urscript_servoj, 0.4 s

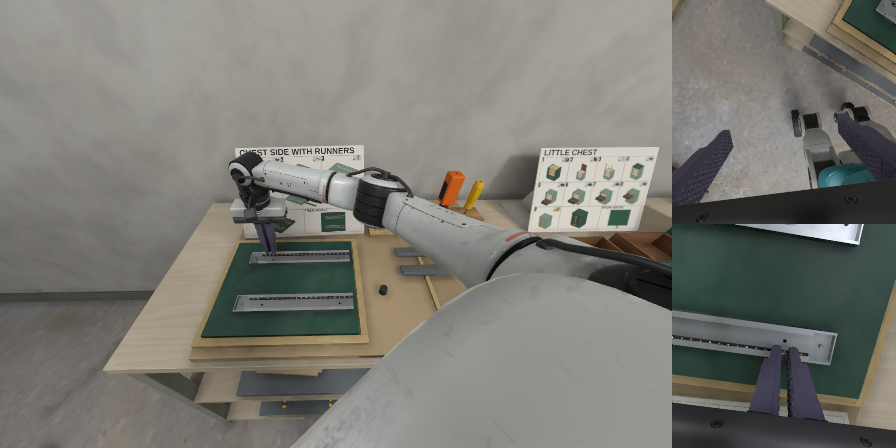R joints 74 18 -70 50 -111 91 -113, 611 -186 867, 0 -1 -100, 61 79 0, 8. L joints 120 58 -84 120 -59 108 -112, 330 239 1146, 0 0 -100, 0 -100 0, 128. Torso joints 384. Base. Head -39 41. Camera 136 -53 1361, 59 -47 -66, -63 -78 0
servoj([1.2846, 0.3074, -1.2300, 0.8757, -1.9454, 1.5835, -1.9679]) # right
rq_move(239) # right
servoj([2.0916, 1.0112, -1.4625, 2.0865, -1.0374, 1.8917, -1.9609]) # left
rq_move(0) # left
set_torso([0.384])
set_base([0.000, 0.000, 0.0000])
set_head([-0.6765, 0.7197])

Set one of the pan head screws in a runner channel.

servoj([1.2768, 0.3134, -1.2312, 0.8963, -1.9462, 1.5820, -1.9520]) # right
rq_move(255) # right
set_base([0.000, 0.000, 0.0005])
